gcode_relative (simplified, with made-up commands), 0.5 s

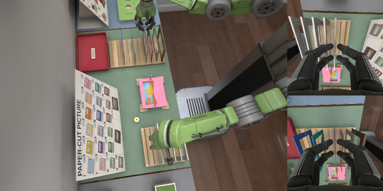R 489 -323 162, 0 0 -100, -100 0 0, 9, tips 18 -13 147, 18 12 147, -18 12 147, -18 -12 146. L 501 278 153, 0 0 -100, 100 1 0, 8, tips 18 12 147, 18 -12 147, -18 -12 147, -18 12 147. Base. Camera 621 342 941, -9 -34 -94, -99 13 5

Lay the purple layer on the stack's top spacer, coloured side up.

T1 G91 G1 X0.0 Y0.0 Z0.0 A0.0 B0.0 C0.0 S8.9
T2 G91 G1 X0.1 Y-0.1 Z-14.6 A0.0 B0.0 C0.0 S9.1
